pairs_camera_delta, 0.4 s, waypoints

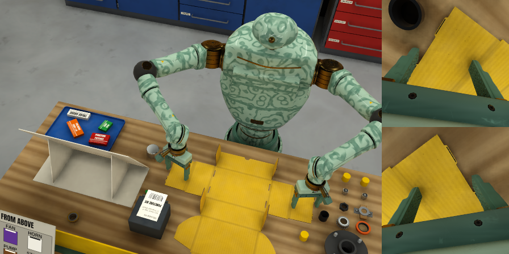R -54 180 1641, -2 74 67, -79 -42 45, 81. L 432 293 1548, -6 73 68, -99 1 -11, 81. Base. Camera 1359, 1 -67 -75

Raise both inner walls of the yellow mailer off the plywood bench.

R: position x=+11 y=+4 z=+0 rotation rx=-0.1 ry=+0.7 rz=-0.4 grip=-1 | L: position x=-12 y=-1 z=+4 rotation rx=+0.4 ry=-0.5 rz=+0.4 grip=-1 | base forward=+0 left=+0 turn_left=+0.0
